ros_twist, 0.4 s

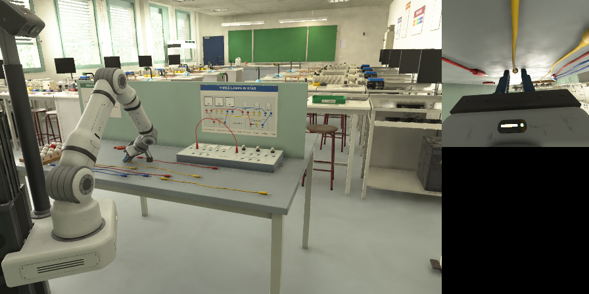R 226 574 15, -51 57 -64, -75 -66 0, 24. Base. Camera 260 -1012 525, 27 92 -29, 96 -29 -3

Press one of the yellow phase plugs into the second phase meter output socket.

twist: {linear: {x: 0.000, y: 0.001, z: -0.001}, angular: {x: 0.00, y: 0.00, z: 0.00}}
gripper: {position: 0.001}
cmd_vel: {linear: {x: 0.000, y: 0.000}, angular: {z: 0.000}}
